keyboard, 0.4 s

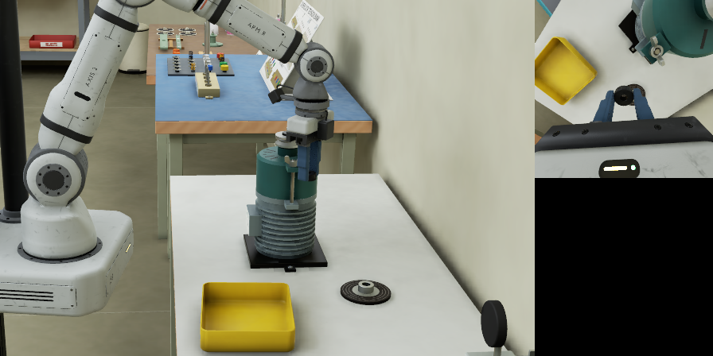R 99 565 1702, 0 100 0, 53 0 85, 31. Base. Camera 1531, 1 32 95, 100 -3 0

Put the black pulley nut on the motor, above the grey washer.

> a16 r67 w66 q24 x11
